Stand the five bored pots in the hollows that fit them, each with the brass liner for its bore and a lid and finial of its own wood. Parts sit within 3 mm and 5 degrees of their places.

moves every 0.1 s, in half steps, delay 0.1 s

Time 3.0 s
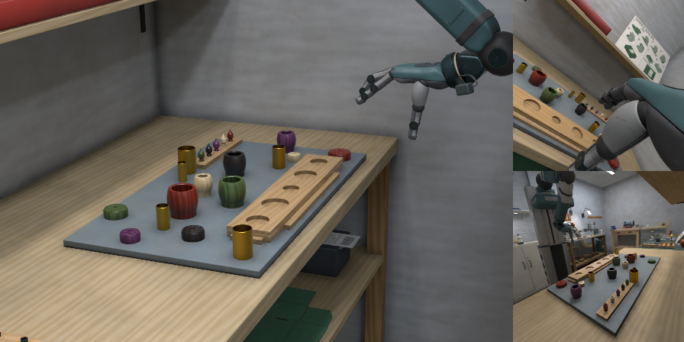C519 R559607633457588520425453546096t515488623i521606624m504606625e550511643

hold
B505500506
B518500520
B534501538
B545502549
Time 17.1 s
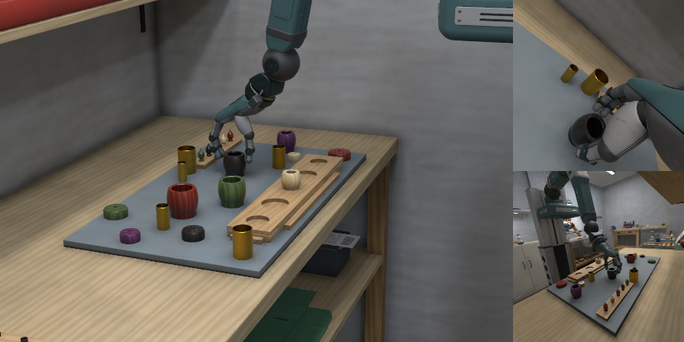C519 R486642685501600500417501556057t515511625i524584626m506583625e534506657

R500510500i500495500m500495500
R500506500t500504500m500495500
Rt500504500i500495500m500495500
R500500500t500504500i500495500m500495500
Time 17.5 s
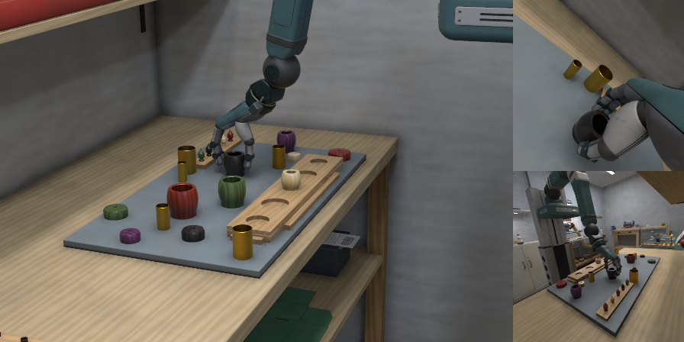C519 R485644685500600500417500556049t515515625i524579626m506578625e533507657

Rt500499500i500494500m500500499
Rt500501500i500499500m500499500
Rt500506499i499498499m500497499
Rt501511498i499497499m500495499
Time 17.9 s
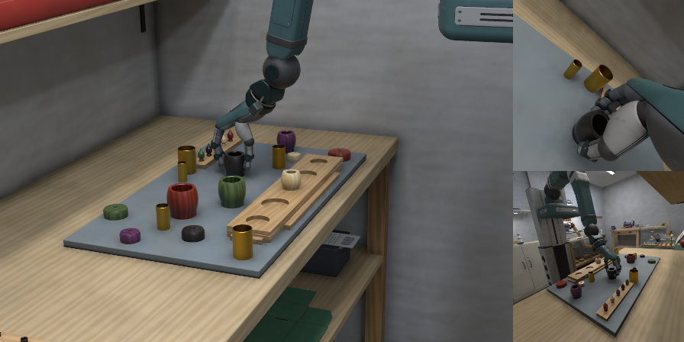C519 R485644685500600500417500556046t515515625i524575626m506576625e533507657

R500498500t501513498i499495499m500494499
R500492500t500511499
R501484496
R505472472500496500500
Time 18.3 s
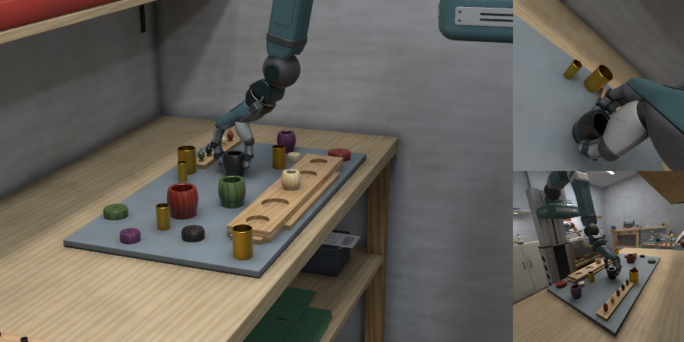C519 R485644685500600500417500556044t515517624i524575625m506576625e533507657

R511464443500492500500
R512454419500486500500
R513448406500484500500
R513446401500482500500
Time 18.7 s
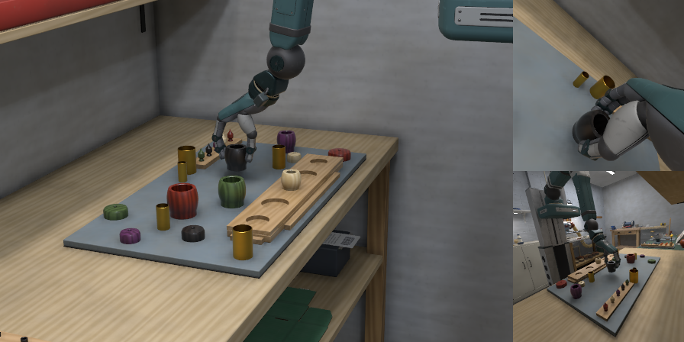C519 R487635673500600500413500550044t515517625i524575625m506576625e531495650

R514450399500482500500
R516466395500480500500
R516482389499478499500
R516494387499476499500
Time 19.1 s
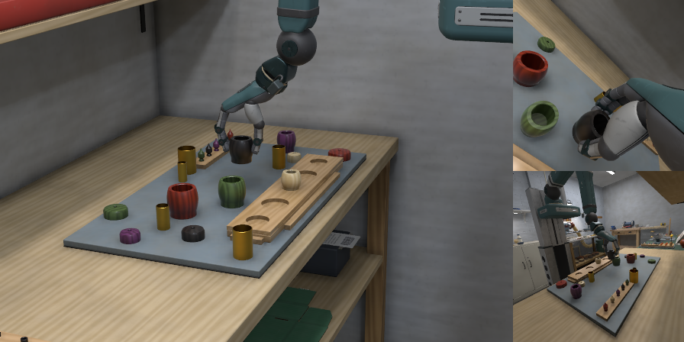C519 R491627652500600501407499537044t515517625i524575625m506576625e529486639

R514500385499476499500
R514506385500474500500
R517514385500474500500
R517524388500474500500
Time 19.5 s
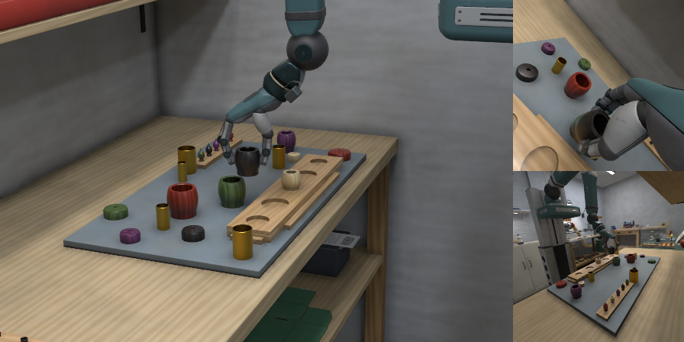C519 R494627633500600501403500523044t515517625i524575625m506576625e526486629

R514530394499474499500
R512526414499480499500
R508518438499486501500
R505510463499492501500
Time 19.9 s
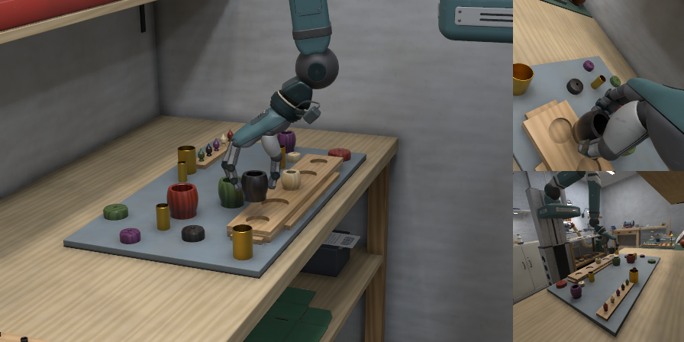C519 R497632611500600500400500504044t515517625i524575625m506576625e522492613

R503506480
R500502492500498500500
hold
R500498497
